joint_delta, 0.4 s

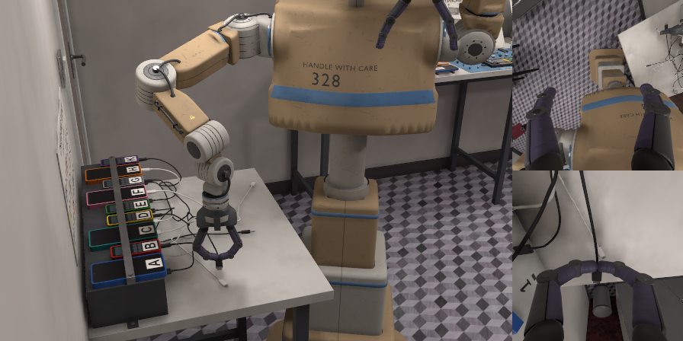R joints 78 39 -106 95 -65 -13 39, 375 -291 64, 4 1 -100, -25 97 0, 0, tips 0 -8 130, 0 7 131. L joints 169 6 -117 94 -75 77 -101, 255 124 559, 0 0 -100, 0 -100 0, 126, tips 0 75 146, 0 -74 147. Torso joints 617. Base. Camera 1510 -17 870, -89 -14 -44, -15 99 -2

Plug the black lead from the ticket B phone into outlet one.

R499487502473498507502500t500504498i500494497 B500500500
